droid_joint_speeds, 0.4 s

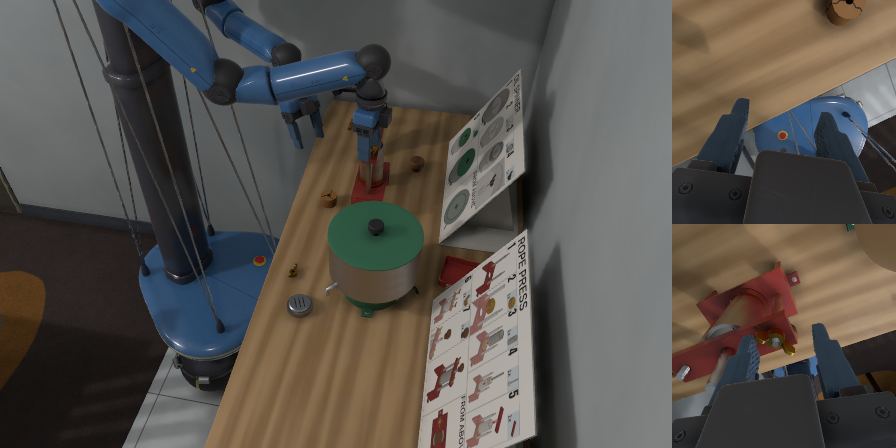R joints -31 31 75 0 -105 23, 548 59 222, 0 0 -100, 14 -99 0, 52. L joints -16 -31 119 0 -67 -1, 319 149 104, 33 -10 -94, -28 -96 0, 64. Torso joints 830. Base. Camera 1048 -928 1083, -36 60 -71, 86 51 0

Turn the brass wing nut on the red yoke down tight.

[-0.04, 0.01, -0.11, 0.00, 0.09, 0.04, 0.87, -0.01, 0.00, 0.00, -0.01, 0.00, 0.01, 0.32, 0.000, 0.000, 0.000, 0.000]
